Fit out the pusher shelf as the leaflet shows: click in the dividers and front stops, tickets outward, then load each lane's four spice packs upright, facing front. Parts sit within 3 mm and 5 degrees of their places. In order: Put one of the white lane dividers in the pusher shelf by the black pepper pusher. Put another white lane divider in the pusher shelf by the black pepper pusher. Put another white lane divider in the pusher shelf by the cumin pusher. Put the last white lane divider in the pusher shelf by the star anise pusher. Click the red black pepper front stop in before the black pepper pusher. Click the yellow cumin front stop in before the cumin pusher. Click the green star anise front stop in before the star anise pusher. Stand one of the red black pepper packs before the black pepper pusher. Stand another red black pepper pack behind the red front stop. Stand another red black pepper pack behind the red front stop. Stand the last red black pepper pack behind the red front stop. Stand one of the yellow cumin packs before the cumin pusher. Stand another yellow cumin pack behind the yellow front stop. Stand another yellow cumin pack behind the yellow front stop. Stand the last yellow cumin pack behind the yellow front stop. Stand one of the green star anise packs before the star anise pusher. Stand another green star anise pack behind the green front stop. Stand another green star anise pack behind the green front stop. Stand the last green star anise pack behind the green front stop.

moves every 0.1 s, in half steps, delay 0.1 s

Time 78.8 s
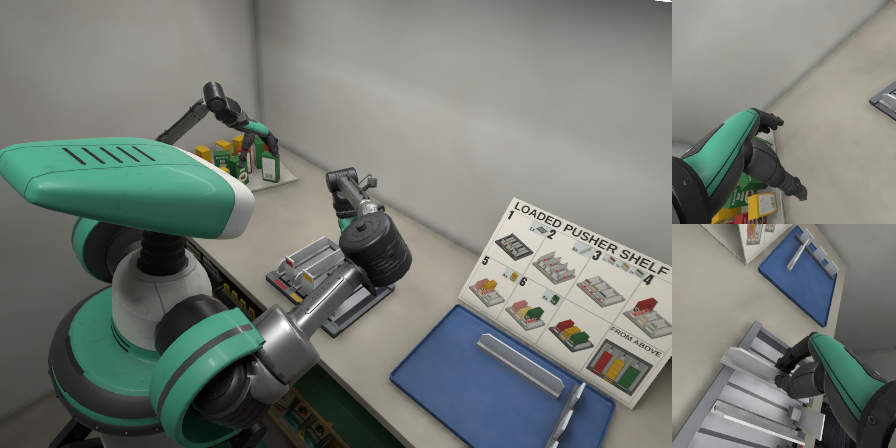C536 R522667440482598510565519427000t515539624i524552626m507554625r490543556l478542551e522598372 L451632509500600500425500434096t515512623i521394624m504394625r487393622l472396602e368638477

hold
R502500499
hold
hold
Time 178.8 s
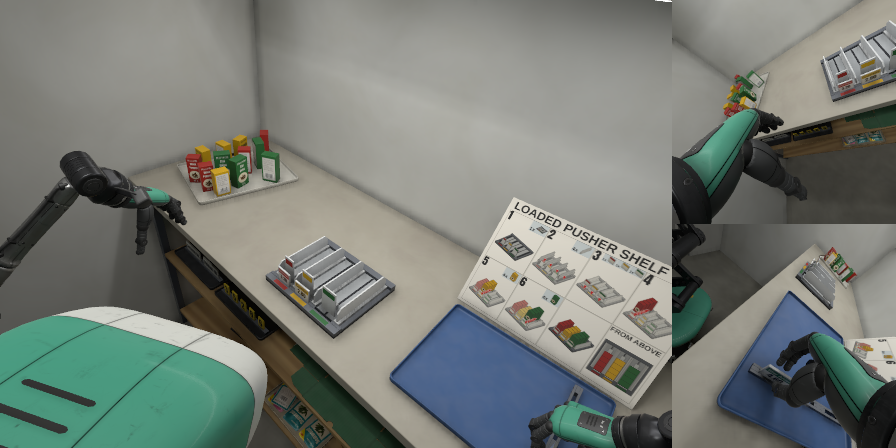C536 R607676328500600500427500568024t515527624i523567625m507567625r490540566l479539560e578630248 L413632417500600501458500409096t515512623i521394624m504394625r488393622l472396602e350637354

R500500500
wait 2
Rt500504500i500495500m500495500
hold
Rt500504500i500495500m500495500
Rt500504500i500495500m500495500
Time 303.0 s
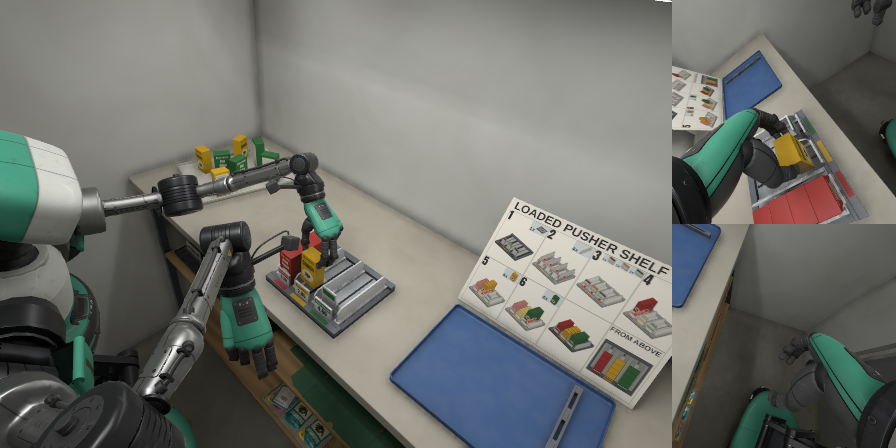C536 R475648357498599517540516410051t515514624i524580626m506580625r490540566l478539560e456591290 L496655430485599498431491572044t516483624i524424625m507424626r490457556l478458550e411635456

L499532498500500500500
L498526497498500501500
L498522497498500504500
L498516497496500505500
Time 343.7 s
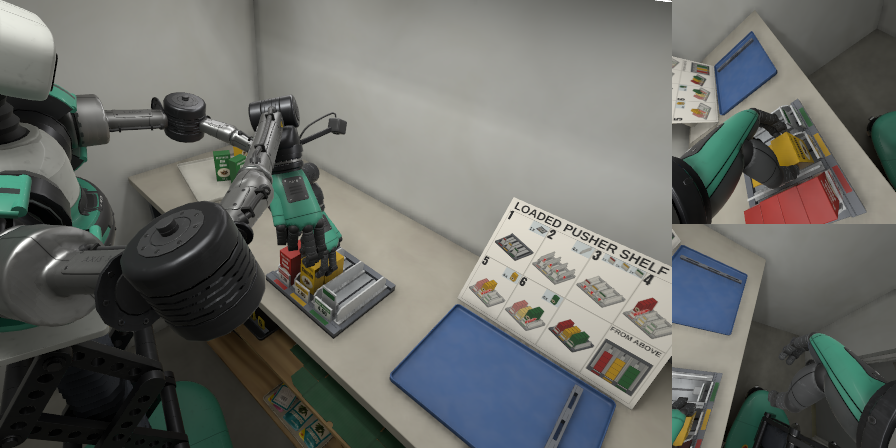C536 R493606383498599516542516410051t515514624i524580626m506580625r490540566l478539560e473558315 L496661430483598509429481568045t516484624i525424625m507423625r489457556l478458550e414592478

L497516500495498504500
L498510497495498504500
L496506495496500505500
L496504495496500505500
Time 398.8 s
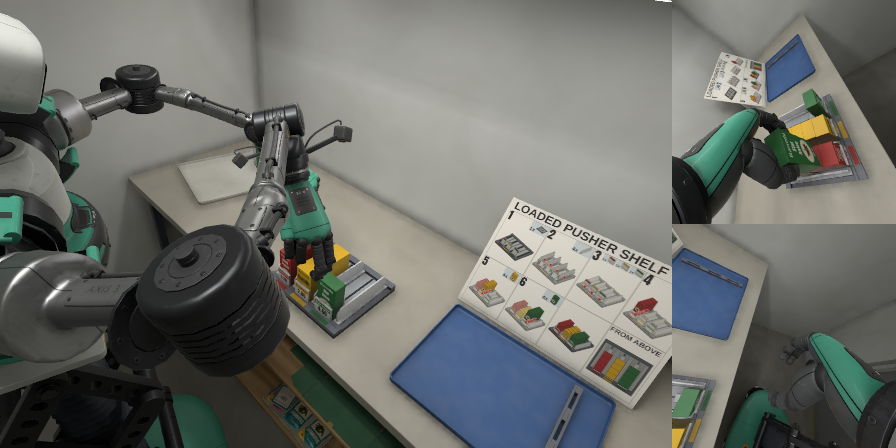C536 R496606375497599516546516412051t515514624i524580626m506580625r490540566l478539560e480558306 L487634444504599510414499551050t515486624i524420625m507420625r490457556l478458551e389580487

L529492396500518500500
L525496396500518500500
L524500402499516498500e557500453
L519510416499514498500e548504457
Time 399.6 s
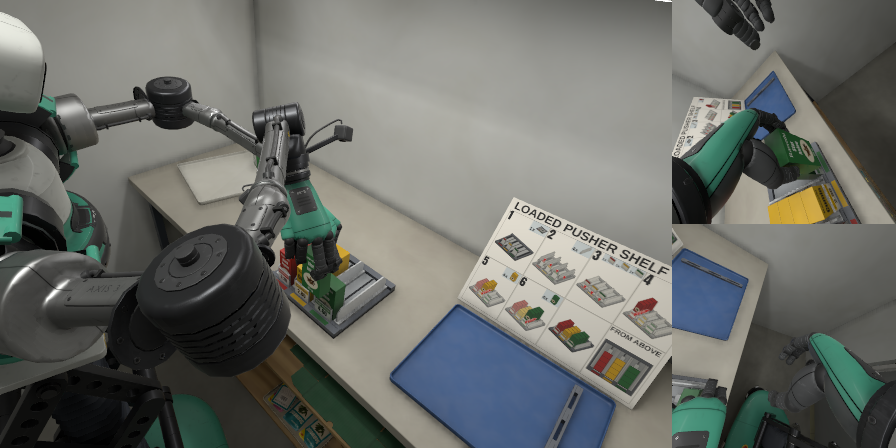C536 R496606375497599516546516412051t515514624i524580626m506580625r490540566l478539560e479558306 L498638406506599508428499569050t515486624i524420625m507420625r490457556l478458551e412581469

L501544492499502498500
L501530494
L500518497
L499508498
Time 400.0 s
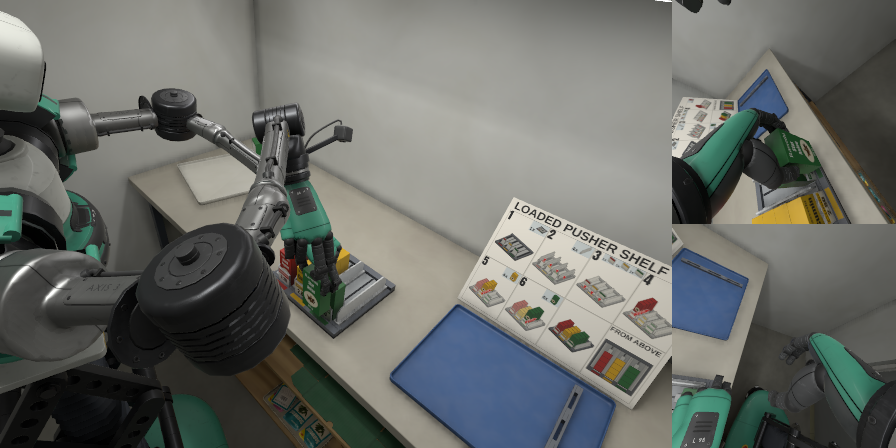C536 R496606375497599516546516412051t515514624i524580626m506580625r490540566l478539560e480558306 L499648404506599508429499570050t515486624i524420625m507420625r490457556l478458551e413586467

hold
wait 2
L500500500
hold
hold
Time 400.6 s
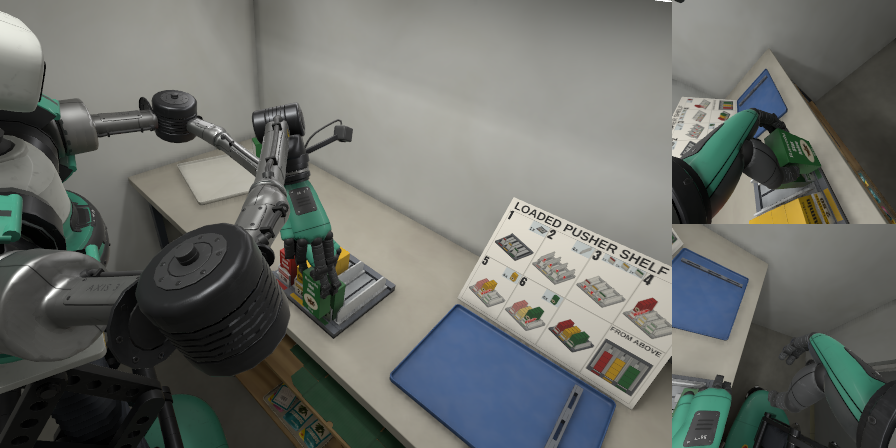C536 R496606375497599516546516412051t515514624i524580626m506580625r490540566l478539560e480558306 L499650404506599508429499570050t515486624i524420625m507420625r490457556l478458551e413587467

hold
L505502514505502504500
L515504526509502506500
L523504530508500501500t505457485i497523495
L526506528506500495500
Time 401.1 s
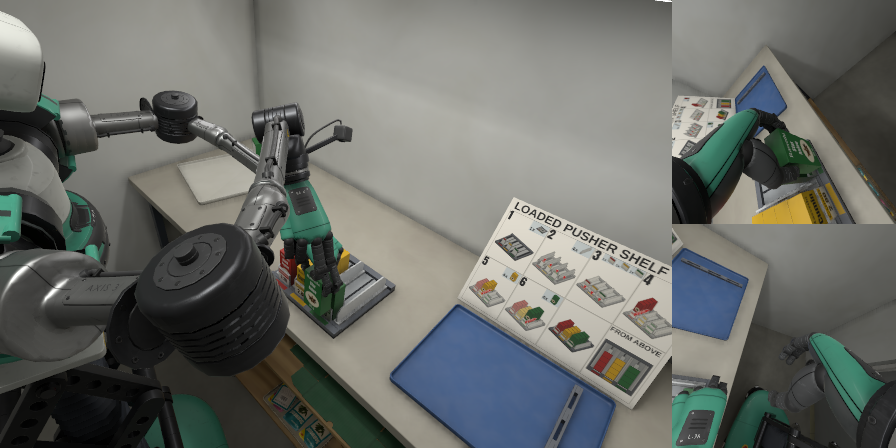C536 R496606375497599516546516412051t515514624i524580626m506580625r490540566l478539560e480558306 L500650406504599511429495571050t515486624i524420625m507420625r490457556l478458551e414587466

L527506530507500492500
L528504531508500491500e506496495
L530504530508500491500
L526506528507500492500
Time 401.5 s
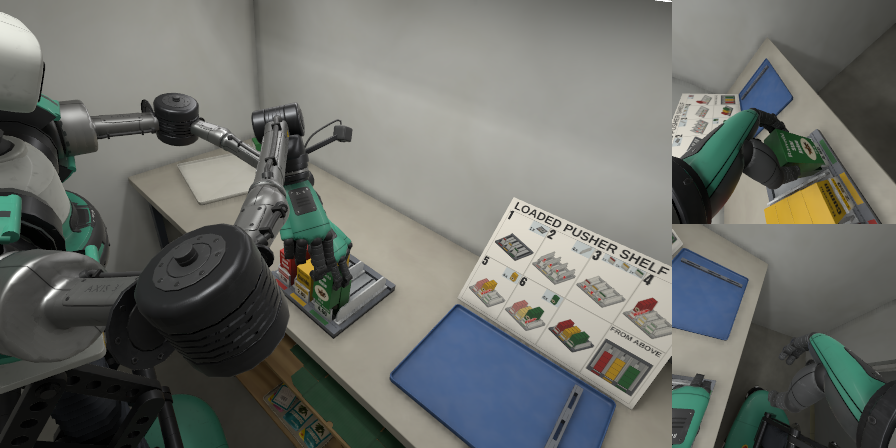C536 R496606375497599516546516412051t515514624i524580626m506580625r490540566l478539560e480558306 L506651413508598516430494571050t517485624i523420625m506420625r490457556l478458551e415587465

L516512518506500495500
L508524507505500496500
L500532500
L499534498
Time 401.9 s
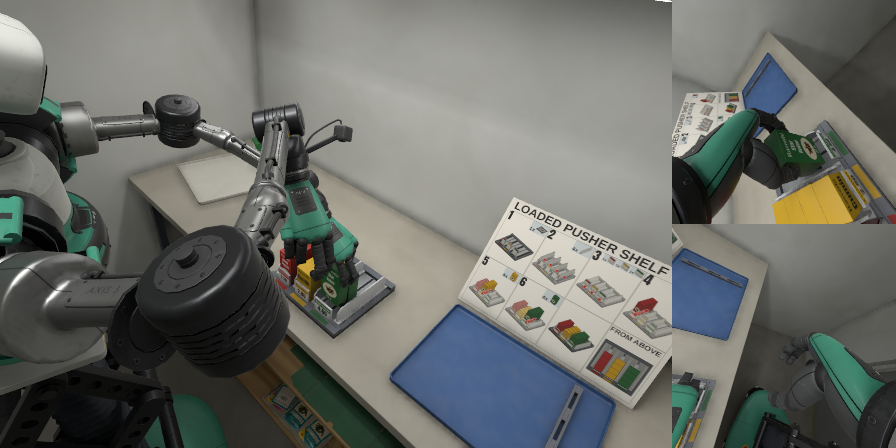C536 R496606375497599516546516412051t515514624i524580626m506580625r490540566l478539560e480558306 L509654416512597520430494571050t517485624i523420625m506420626r490457556l478458551e416589464

L499534498500498500500t502458486
L499532498
L497528500498500501500
L497522500497500502500
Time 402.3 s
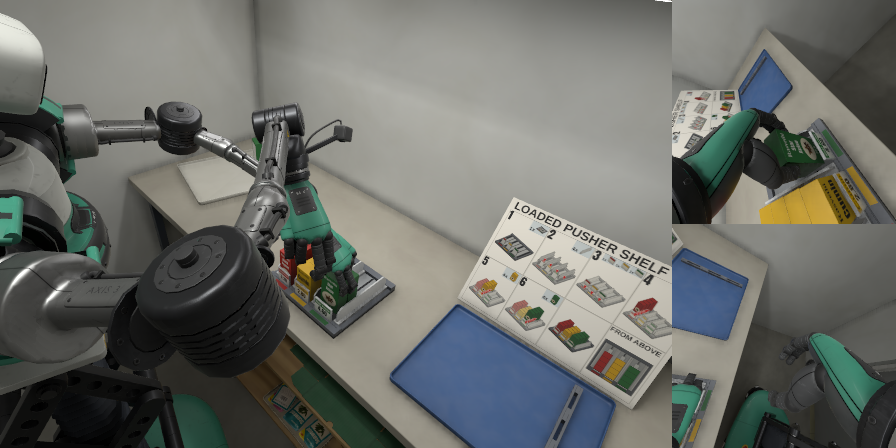C536 R496606375497599516546516412051t515514624i524580626m506580625r490540566l478539560e480558306 L509661416512597520429494570050t516485624i523420625m506420626r490457556l478458551e416593463

L498514497497500502500
L496510495496500505500
L494510495496500505500
L494510495496500505500
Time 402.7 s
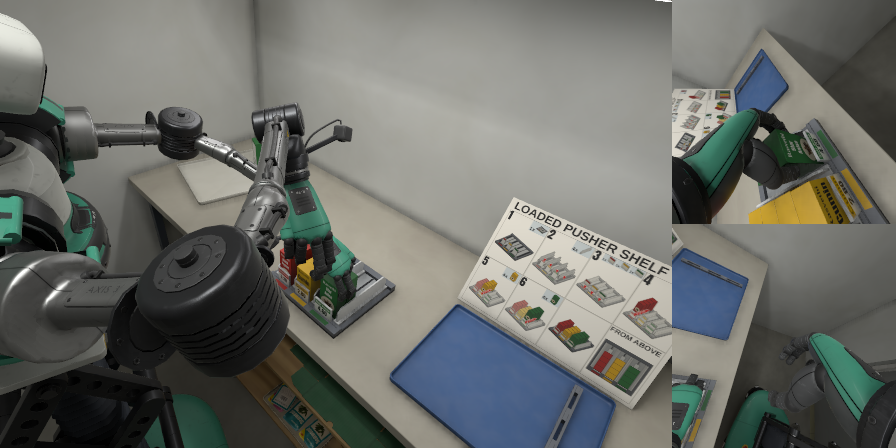C536 R496606375497599516546516412051t515514624i524580626m506580625r490540566l478539560e480558306 L508665415509598517429495571050t516485624i522420625m506420625r490457556l478458551e416595462

hold
hold
Lt501457486
hold
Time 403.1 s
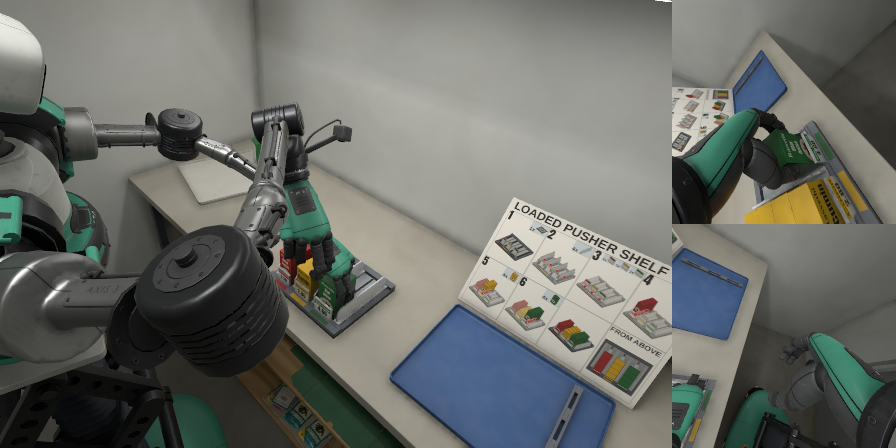C536 R496606375497599516546516412051t515514624i524580626m506580625r490540566l478539560e480558306 L508665415508599515429495571050t516486624i522420625m506421625r490457556l478458551e416596462

hold
L499504498501500502500t500477496i500512499m500511498
L499500498t501500500i500501500m500501500e502492499
Lt501501500i500499500m500499500e502492499
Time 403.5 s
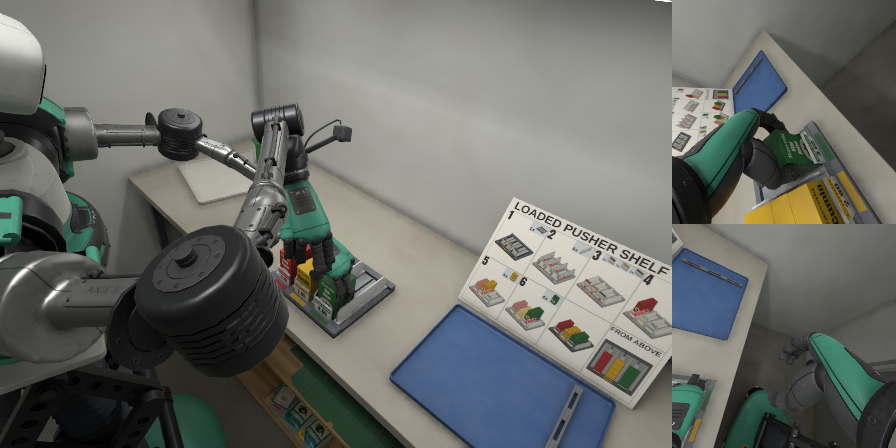C536 R496606375497599516546516412051t515514624i524580626m506580625r490540566l478539560e480558306 L508665414507599515429495570051t515486624i522420625m506420625r490457556l478458551e416596462

L500500500t501501500i499498500m500498500
L500494500t500500499i499498500m500498500
L502484499t500501500i500497500m500498500
L502474499t499506500i501494500m500494500r500502504l500501503
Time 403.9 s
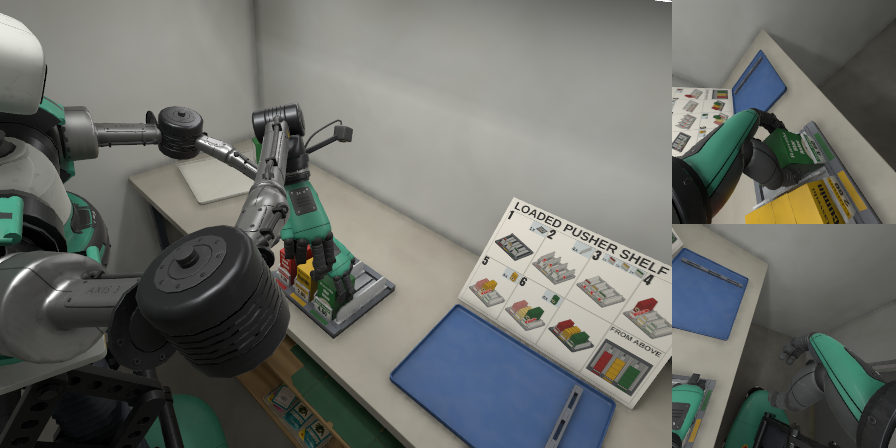C536 R496606375497599516546516412051t515514624i524580626m506580625r490540566l478539560e480558306 L508664414507599515429494571057t516490624i522418625m506418626r490457556l478458551e416595462

L500468500t499504500i501495500m500496500
L500464500t499501500i501498500m500499500r500502507l501502506
L500460500t500498500i501502500m500502500r500500504l500501504
L500460500i501503500r500500504l500500503
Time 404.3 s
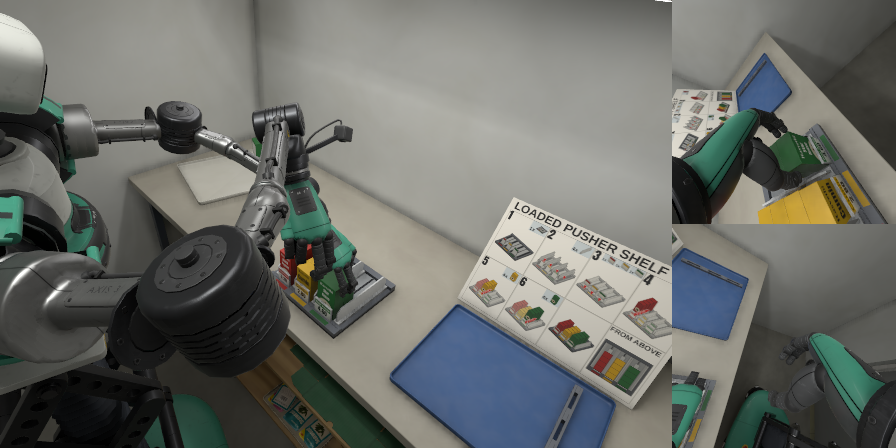C536 R496606375497599516546516412051t515514624i524580626m506580625r490540566l478539560e480558306 L508657414507599515429494571065t515493624i523413625m506414626r490459561l479460555e416592463

L500462500t500498500r500500502l500500502
L500468500r500500502e498478504
L500476500r500500502
L500486500l500500501
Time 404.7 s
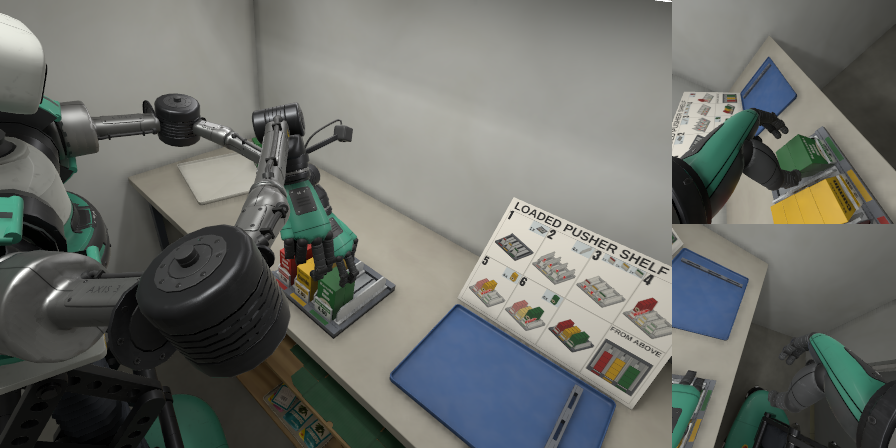C536 R496606375497599516546516412051t515514624i524580626m506580625r490540566l478539560e480558306 L508649415507599515429494571061t515491624i524415625m506415626r490459564l478460558e416588464

Lr500501501
Lr500501501
Ll501501501
B500501499
B505508490
B513521475
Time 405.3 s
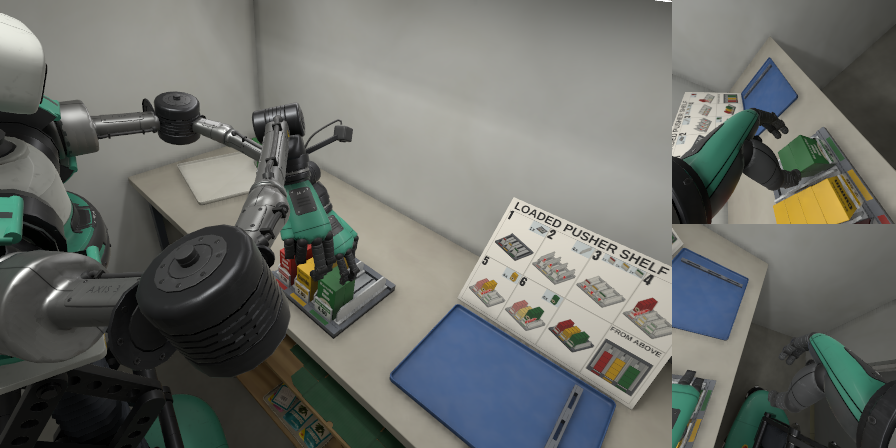C536 R496606375497599516546516412051t515514624i524580626m506580625r490540566l478539560e479558306 L508648414507599515429494571060t515491624i524415625m506415626r490460566l479461559e416587464

B519532463
B521535460
B518530466
B511518480
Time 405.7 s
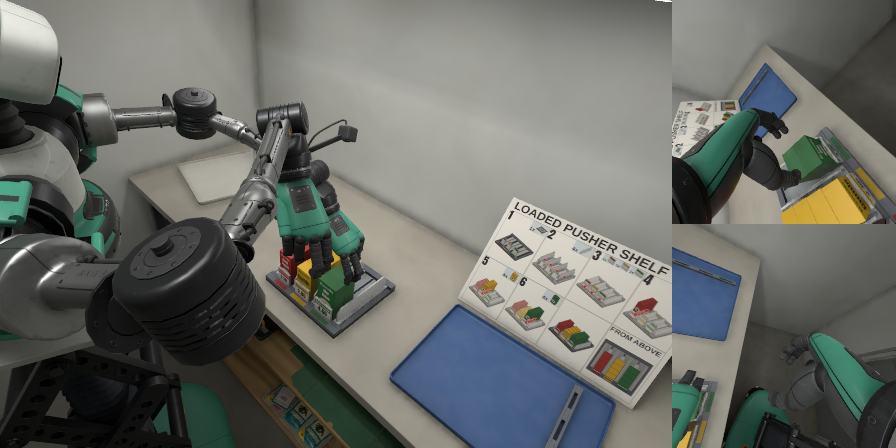C536 R496606378499599516537516408051t515514624i524580626m506580625r490540566l478539560e473558311 L512648416508599514437494577060t515491624i524415625m506415626r490460566l479461560e425587474

hold
hold
L496496485
hold
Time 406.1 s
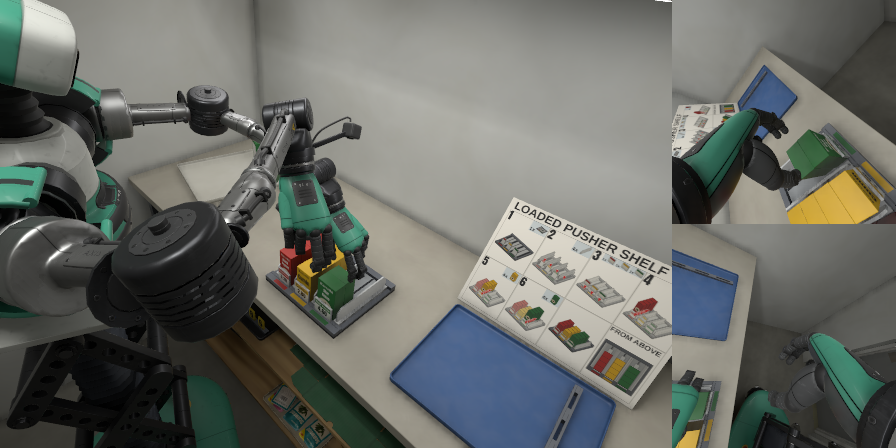C536 R497606379499599516534516407051t515514624i524580626m506580625r490540566l478539560e471558313 L514649416509599514439494579060t515491624i524415625m506415626r490460566l479461560e429587478

hold
hold
hold
hold
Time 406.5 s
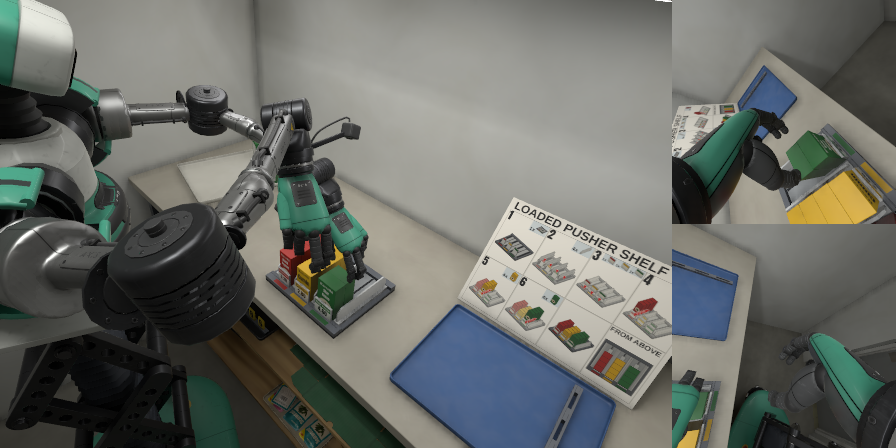C536 R497606380499599516534516407051t515514624i524580626m506580625r490540566l478539560e471558313 L513648417509599514439494579060t515491624i524415625m506415626r490460566l479461560e429587478

hold
L497498502500498500500
L492500523498490501500t500504500i500496500m500496500
L486502545498482501500
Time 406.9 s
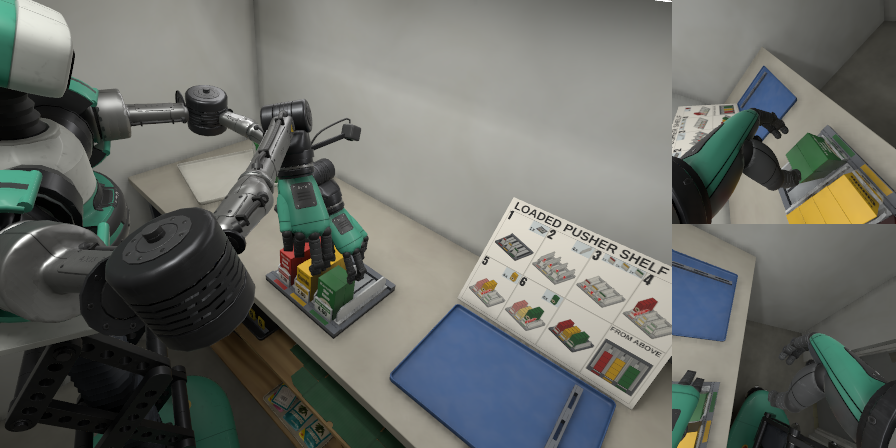C536 R497606378499599517534516407051t515514624i524580626m506580625r490540566l478539560e471558313 L513648416509599514439494579060t515491624i524415625m506415626r490460566l479461560e428586478

L478500564497474502500t500504500
L472500576497466502500
L470500580497464502500e456484558
L468500581496464501500e455484554
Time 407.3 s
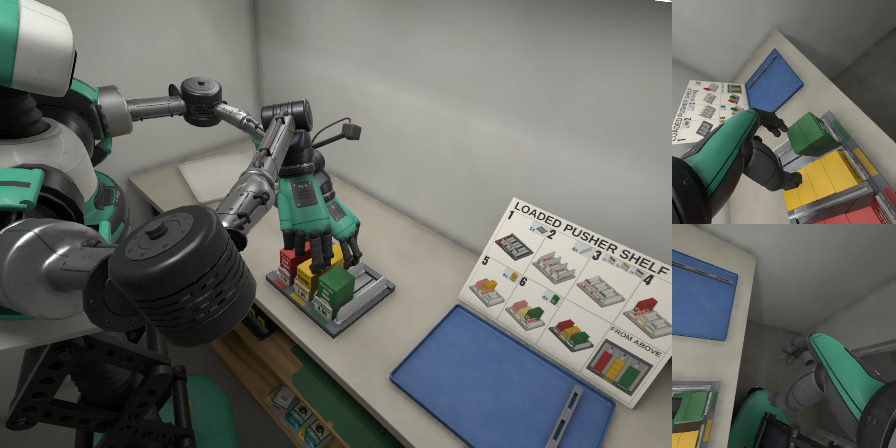C536 R497606379499599516534516407051t515514624i524580626m506580625r490540566l478539560e471558313 L509649429505599513425495566068t515495624i524412625m506412626r490460566l479461559e422585488

L469502583496464501500e452484549
L469500583497464502500
L468502581495464504500
L468506581497462502500
